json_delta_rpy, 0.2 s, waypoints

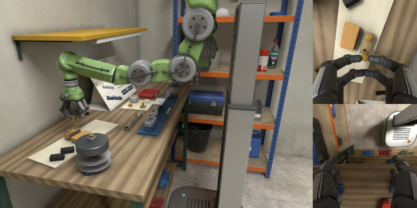R 137 -518 83, 0 0 -100, 0 100 0, 126, tips 18 -74 147, 18 74 147, -18 74 147, -18 -74 147. L 599 268 89, 0 0 -100, 100 6 0, 10, tips 18 13 130, 18 -13 130, -18 -5 130, -18 6 130. Base. Camera 4 1104 505, 24 -91 -35, -97 -25 -1

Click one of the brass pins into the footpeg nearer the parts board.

{"right": {"position": {"x": -0.1, "y": -0.3, "z": -0.2}, "rotation": {"roll": -0.1, "pitch": 0.1, "yaw": 0.0}, "index": {"index_x": 0.0, "index_y": -0.1, "index_z": 0.0}, "middle": {"middle_x": 0.0, "middle_y": -0.1, "middle_z": 0.0}}, "left": {"position": {"x": -38.6, "y": -22.2, "z": 2.0}, "rotation": {"roll": 0.0, "pitch": 0.0, "yaw": 9.5}, "grip": 0.00, "thumb": {"thumb_x": 0.0, "thumb_y": -6.0, "thumb_z": -3.3}, "index": {"index_x": 0.0, "index_y": 11.7, "index_z": -6.3}, "middle": {"middle_x": 0.0, "middle_y": 11.4, "middle_z": -6.7}, "ring": {"ring_x": 0.0, "ring_y": -11.7, "ring_z": -6.9}}, "base": {"forward": 0.4, "left": 0.7, "turn_left": 0.0}}
